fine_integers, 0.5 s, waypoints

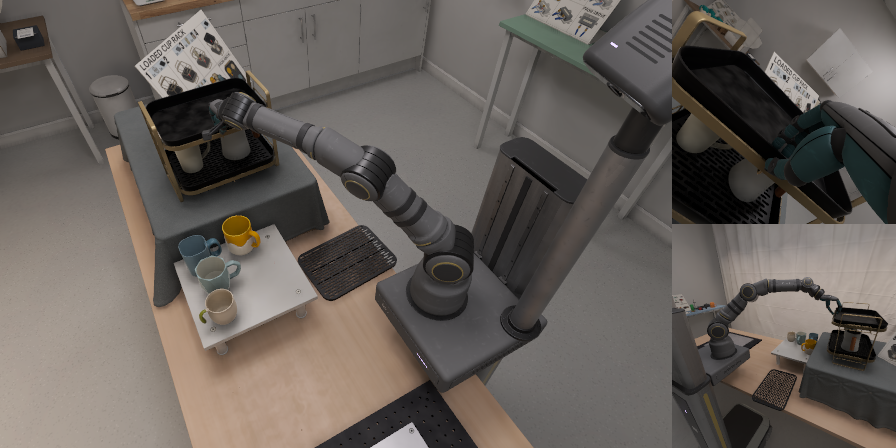R 375 -566 445, 3 -36 -93, 2 -93 36, 11, tips 13 28 104, 18 51 105, 2 52 104. Base. Camera 543 400 1095, -31 -60 -74, -88 47 -1
37464,-56578,44511,27680,374,407,1117,1269,2779,10375,1766,5141,10468,221,5172,10439,0,0,0

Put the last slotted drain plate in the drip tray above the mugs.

37373,-55694,47307,27669,372,409,1468,1263,2522,10462,1765,5364,10501,323,5263,10536,0,1,0
